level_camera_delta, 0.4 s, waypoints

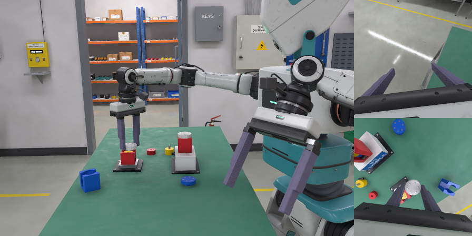R -186 399 1202, -1 100 0, -72 -1 -70, 52. L 147 298 589, -44 84 -32, -59 0 81, 128. Base. Camera 521, 0 24 97, 100 2 0

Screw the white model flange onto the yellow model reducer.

R483512566501450499488 L500500500 B500500500
